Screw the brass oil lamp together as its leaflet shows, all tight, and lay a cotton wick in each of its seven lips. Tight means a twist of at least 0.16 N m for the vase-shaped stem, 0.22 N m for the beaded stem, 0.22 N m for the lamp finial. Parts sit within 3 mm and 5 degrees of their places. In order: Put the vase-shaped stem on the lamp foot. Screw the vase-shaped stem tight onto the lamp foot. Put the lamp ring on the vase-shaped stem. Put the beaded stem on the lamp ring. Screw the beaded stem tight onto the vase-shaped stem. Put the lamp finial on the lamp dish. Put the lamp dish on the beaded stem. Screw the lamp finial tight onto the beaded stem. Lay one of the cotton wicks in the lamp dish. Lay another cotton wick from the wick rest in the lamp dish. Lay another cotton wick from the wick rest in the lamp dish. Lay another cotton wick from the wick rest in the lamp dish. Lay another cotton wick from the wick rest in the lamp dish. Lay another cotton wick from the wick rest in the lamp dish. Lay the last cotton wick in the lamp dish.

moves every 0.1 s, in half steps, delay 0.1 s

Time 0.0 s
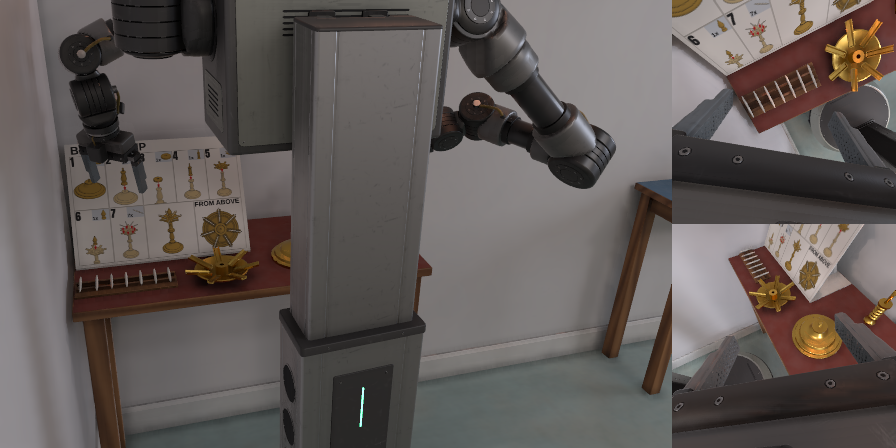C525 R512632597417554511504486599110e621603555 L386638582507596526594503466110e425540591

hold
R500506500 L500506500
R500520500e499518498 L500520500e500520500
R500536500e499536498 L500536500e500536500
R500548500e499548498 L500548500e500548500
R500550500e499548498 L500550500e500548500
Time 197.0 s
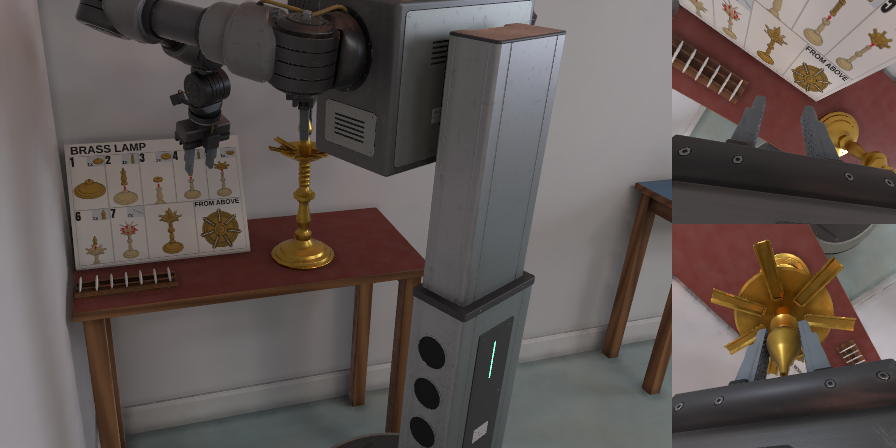C525 R484621625500600500487500401033e527527661 L425636606483594529577494564042e403540544

R500500500500522500500
R500500500500518500500
R500500500500512500500
R500500500500510500500
hold
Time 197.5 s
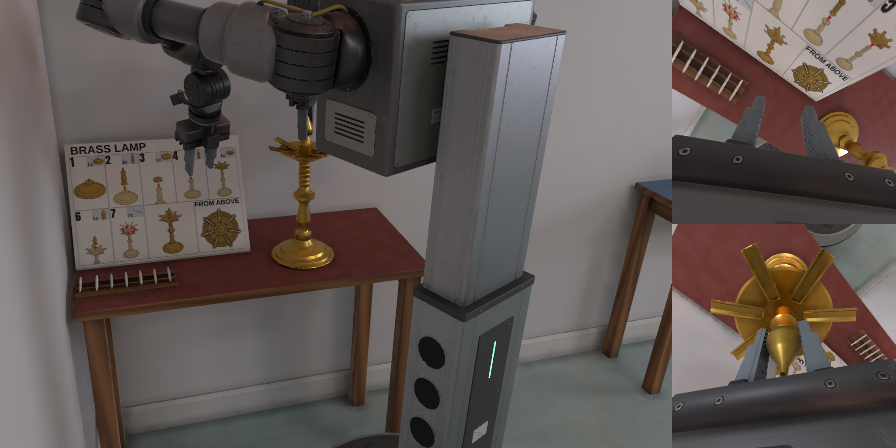C525 R484621625500600500473500404033e527528661 L425636606483594529577494564042e403540544

hold
hold
R500500500500502500513
hold
hold
hold
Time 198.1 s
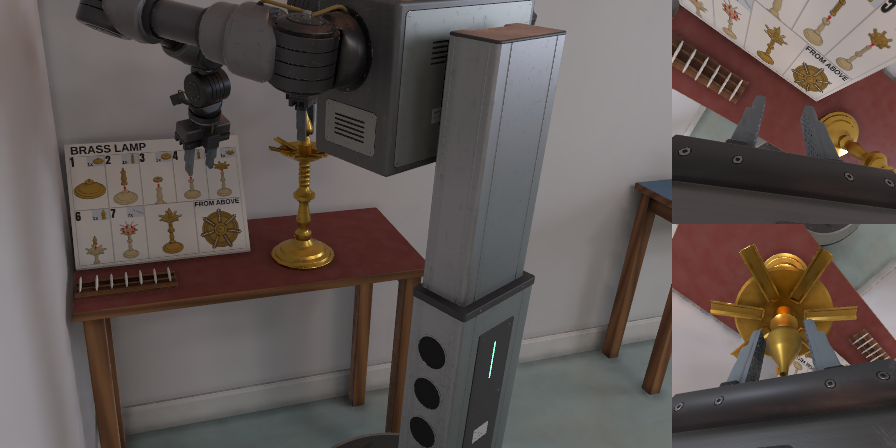C525 R484621625500600500472500404046e527528661 L425636606483594529577494564042e403540544

R502498499
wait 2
R500500500
hold
R500496500 L499504496500502500472
R500474500 L494522483499504503500
R502448499 L490546466495508504500
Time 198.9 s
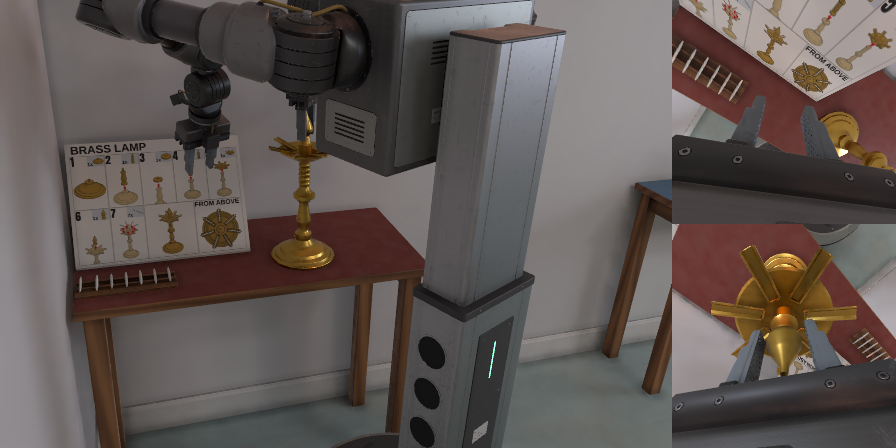C525 R484620625501600500471500404046e527527661 L424637605483594530577494563042e403541544

R505414496e522416485 L479580444491516510500
R512394493e533394479 L470606430486522514500
R525402497501500502500e545408488 L466626430483528517500
R541434508503498501500 L463632439481530518500e497600480
R558478543505496502500 L461636459481530518500e506614481
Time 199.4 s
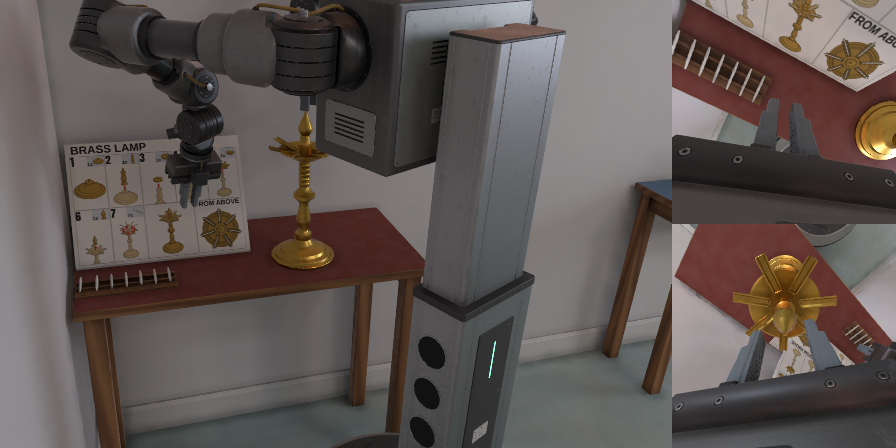C525 R488599624499600501472501404046e536508659 L418660591478595523587509549014e401558539

R569508573507496502500 L461636474482528515500e513612484
R576534596508494504500 L467614491487522511500e521586499
R576546609510494505500 L477584500492514507500
R573552612513492506500 L487542505
R571558612515492507500 L497516503
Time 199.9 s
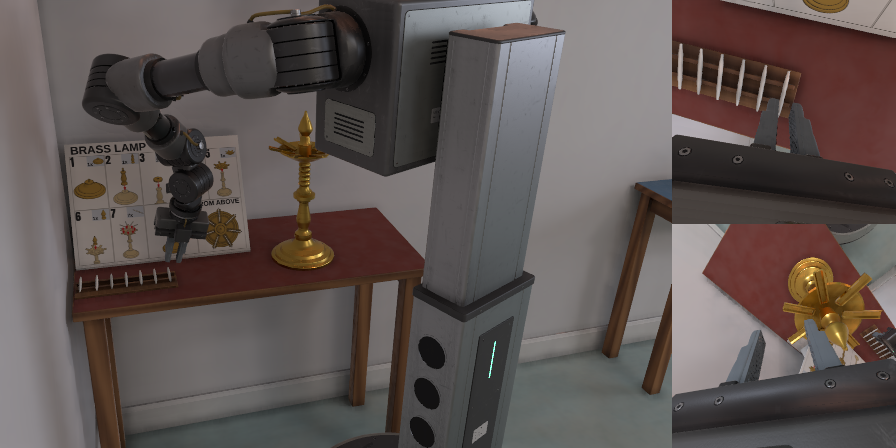C525 R505604645496600508476506403046e557514672 L410688587472595516593522530014e405577539

R567566608515492507500
R562576601515492507500e587564534
R559590591517492505500e574572528
R557600581517492505500e573586524 L498498501
R553612564515494505500e567598520
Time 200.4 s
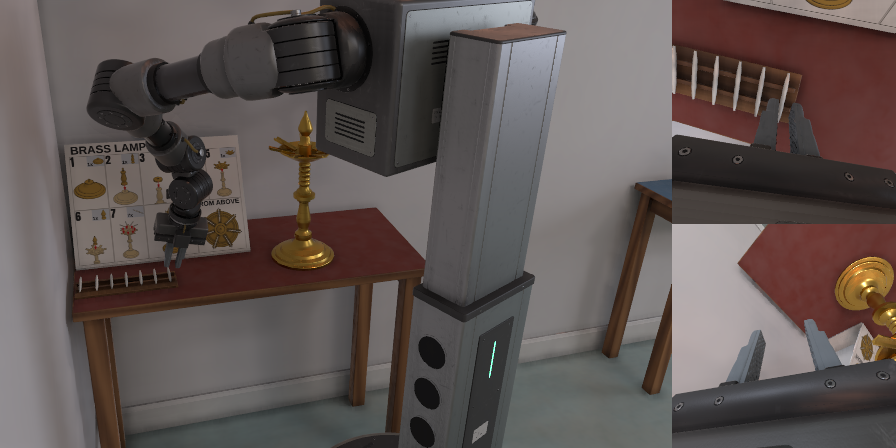C525 R521623670490598519482517403046e578531681 L410689587472595516593522530014e405577539

R552622549513494506500e558596513
R547628530510496505500
R542624515508498504500
R531606504505498502500
R522582496
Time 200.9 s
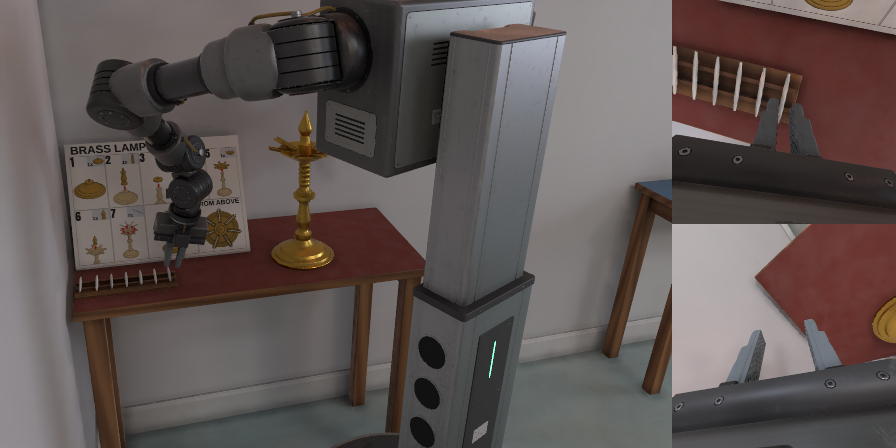C525 R533653679486595527485525404046e589554682 L410688587472595516593522531014e405577539

R509546497
R503518497
hold
hold
hold
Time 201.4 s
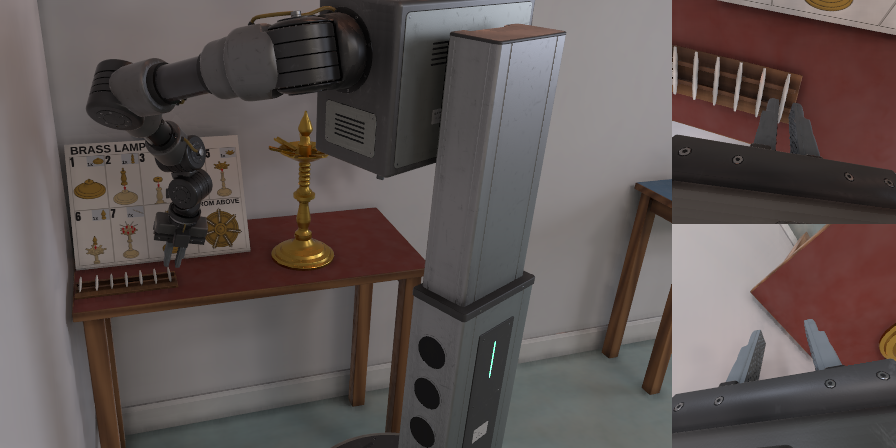C525 R535661678485595528486526404046e591558682 L410688587472595516593522531014e405577539

hold
hold
R498500501 L502502499
hold
hold
R499498498
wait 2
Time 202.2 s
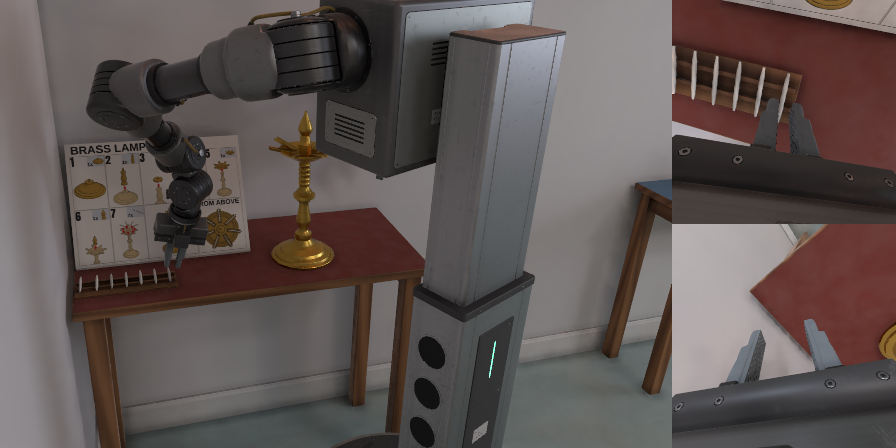C525 R534661679485595528486526404046e590558682 L410689587472595516593522530014e405578539

R500500500 L493514505e505516496
L488528509e510532492
L488536507e511534494
L491530505e509522501
L494516502e505512502
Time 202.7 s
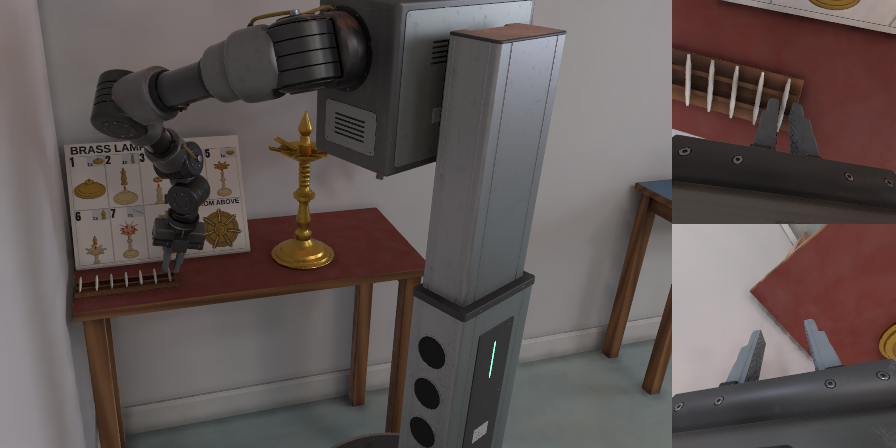C525 R534661678485595528486526404046e590558682 L408694588472595516593522531014e407583538

L498506501e502506499
hold
hold
hold
L500498500500500500486
hold
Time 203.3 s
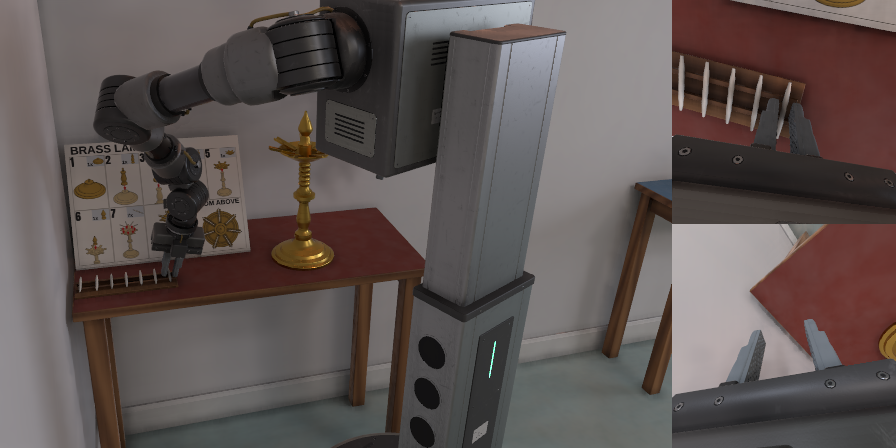C525 R534661678485595528486526404046e590558682 L408695589472595516593522531014e407584538

hold
hold
hold
hold
hold
hold
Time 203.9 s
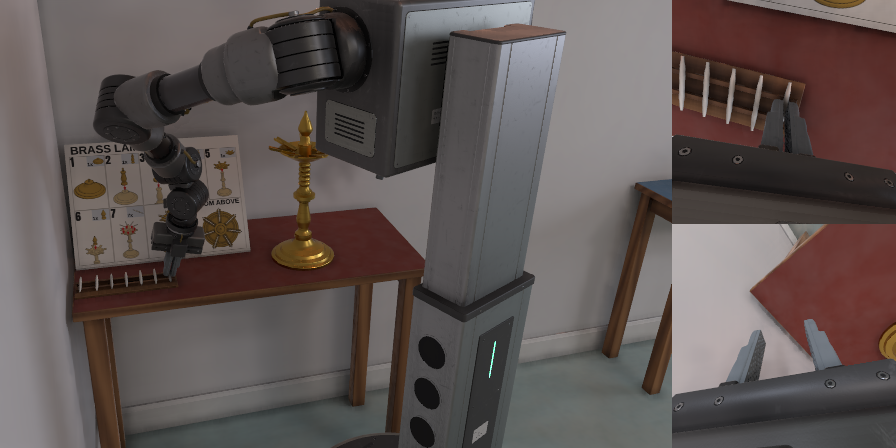C525 R534661678485595528486526404046e590558682 L408695589472595516593522531005e407584538

L500482500
L501458502500498500500
L508424510505482496500
L518400519509464490500
L528384530512444485500
L533382537513434483500
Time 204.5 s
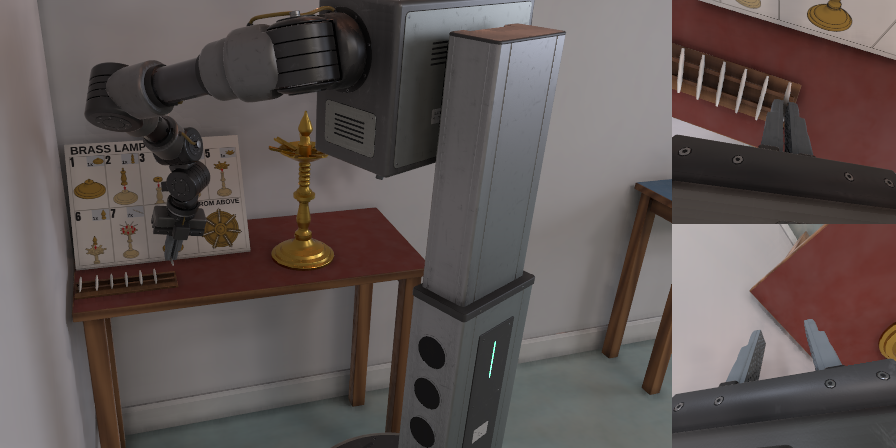C525 R534661678485595528486526404046e590558682 L410679591473595516587517546005e403574537

L537388544515426482500e505448537
L537394548515422482500e510444545
L541398553512420481500e517430558
L541402555512418481500e524412566
L545406558512416481500e531402567
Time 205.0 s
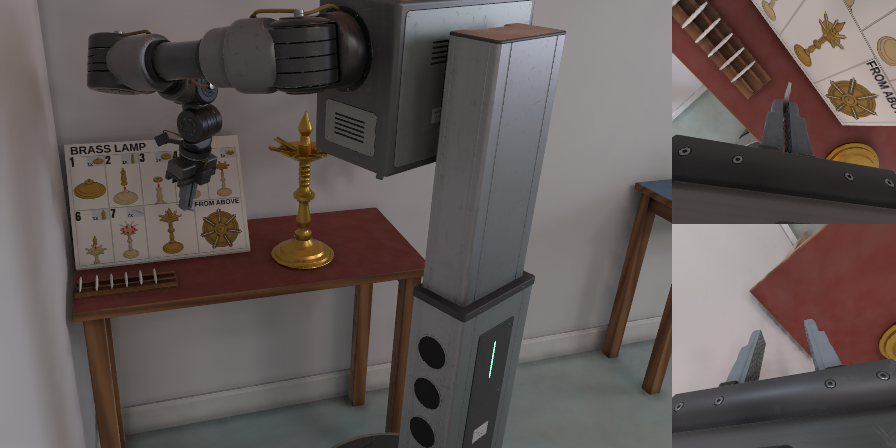C525 R534661678485595528486526404046e590558682 L419653602479597513543497590005e405558548

Re500500500 L545412558512416481500e538406563
L547416559510416481500e543420559
L548420561509414484500e548426557
L553422564509414484500e554428555
L558428564507414485500e562428554
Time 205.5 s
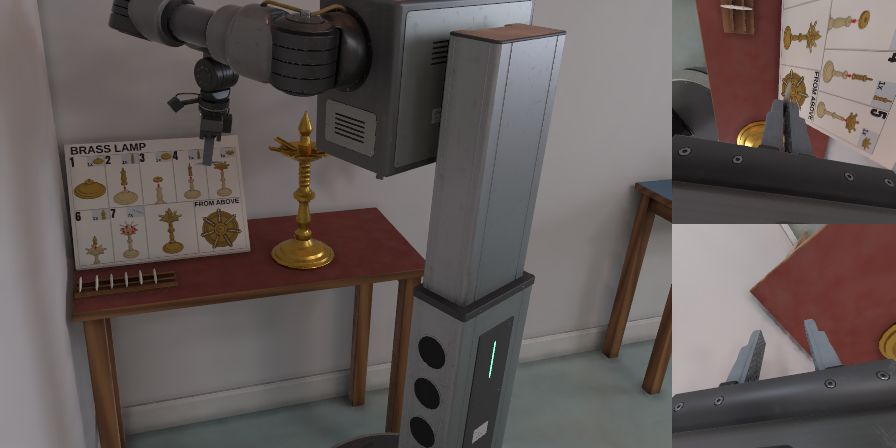C525 R534661678485595528486526404046e590558682 L430632617486598509471487595005e416538562

L563432562507416485500e567442554
L572436563505414485500e571454553
L582444562505416485500e578462555
L592454558503416486500e581472553
L602466552502418487500e584478550
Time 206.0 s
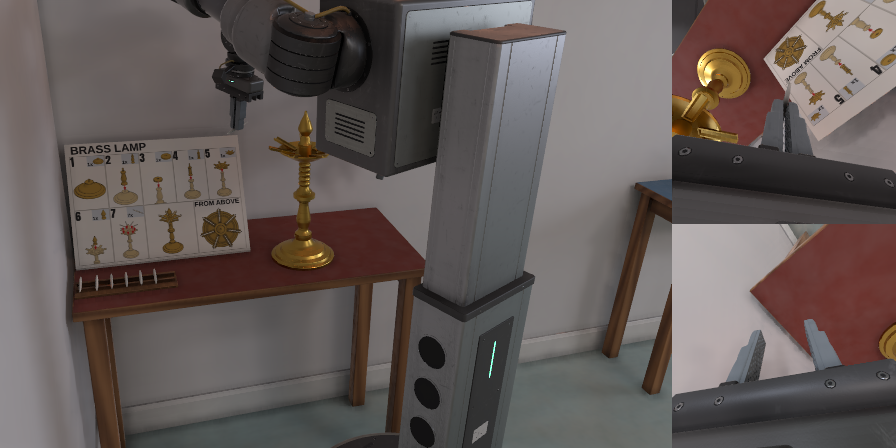C525 R534661678485595528486526404046e590558682 L448616633492599506414490551005e434526576

L613480542502422489500e582496549
L621500528500426489500e578506544
L620518514499432492500e566518535
L595534504499448492500e546528528
L561538497501468496500
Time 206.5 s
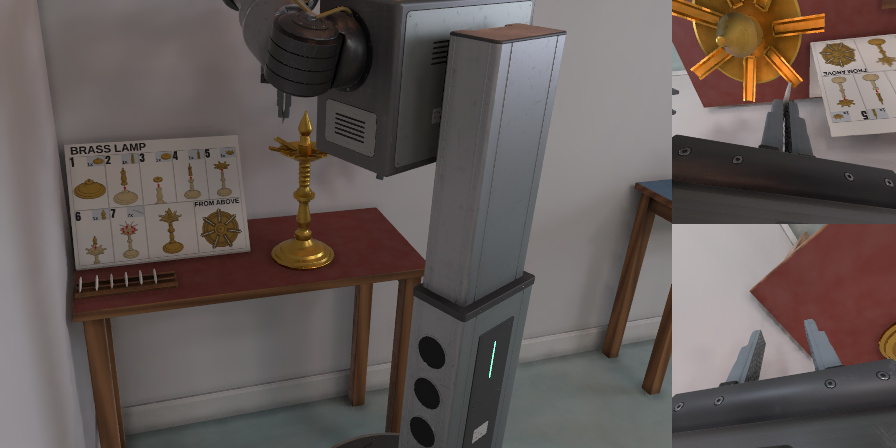C525 R534661679485595528486526404046e590558682 L476615640498600503401498490005e452528586

L528528494501484497500
hold
hold
hold
L502500499
